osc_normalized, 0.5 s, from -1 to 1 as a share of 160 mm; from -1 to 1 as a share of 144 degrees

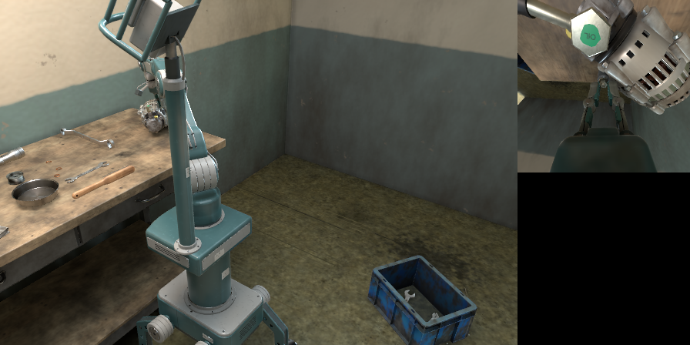R 553 -333 1036, -13 -15 -98, 99 -3 -12, 11. Base. Camera -894 938 1748, 50 -71 -49, -81 -58 1

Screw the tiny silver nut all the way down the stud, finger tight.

[-0.023, 0.012, -0.004, -0.056, -0.061, -0.425, 0.99, 0.000, 0.000, 0.000]
